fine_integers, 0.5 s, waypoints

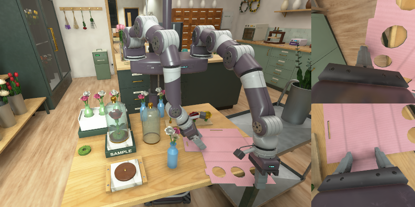R 402 121 21, 4 61 -79, 100 -7 0, 67. L 633 266 13, 24 3 -97, -96 14 -23, 0. Base. Camera 982 -115 535, -89 3 -46, 5 100 -2
40192,12103,2051,-19124,-17903,-6497,6693,63310,26557,1288,-19241,22094,-1989,0,0,0,0

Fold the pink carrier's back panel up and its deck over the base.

40071,12058,1087,-19216,-17953,-6379,6706,62654,26900,1633,-19384,22487,-2535,7,3,4,1
